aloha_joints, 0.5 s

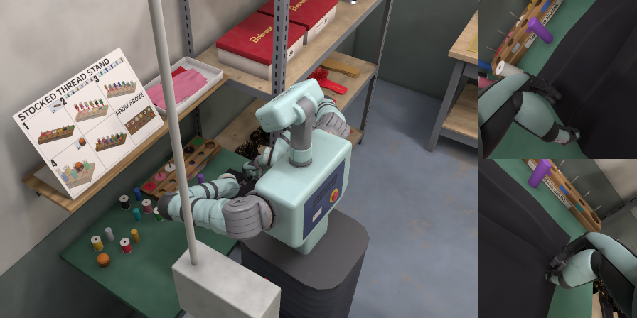R joints 43 61 -85 117 24 -70 116, 379 -222 12, 1 2 -100, 100 0 1, 2, tips 13 33 104, 18 47 105, 4 49 105. L joints 69 20 -98 97 63 -87 133, 363 -15 19, -22 0 -97, -97 -1 22, 51, tips 13 -6 104, 17 -69 105, 4 -71 105. Torso joints 312. Base. Camera -491 890 1544, 45 -54 -71, -78 -62 -2
[1.205, 0.355, -1.712, 1.699, 1.091, -1.515, 2.322, 0.64, 0.013, -0.006, 0.104, 0.017, -0.069, 0.105, 0.004, -0.071, 0.105, 0.742, 1.065, -1.488, 2.035, 0.422, -1.216, 2.024, 0.03, 0.013, 0.033, 0.104, 0.018, 0.047, 0.105, 0.004, 0.049, 0.105, 0.312, 0.000, 0.000, 0.000]

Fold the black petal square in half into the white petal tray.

[1.208, 0.354, -1.702, 1.658, 1.093, -1.483, 2.276, 0.71, 0.013, -0.006, 0.104, 0.018, -0.077, 0.105, 0.004, -0.076, 0.106, 0.741, 1.060, -1.491, 2.027, 0.421, -1.210, 2.022, 0.04, 0.013, 0.032, 0.104, 0.018, 0.045, 0.105, 0.004, 0.049, 0.105, 0.312, 0.000, 0.000, 0.000]
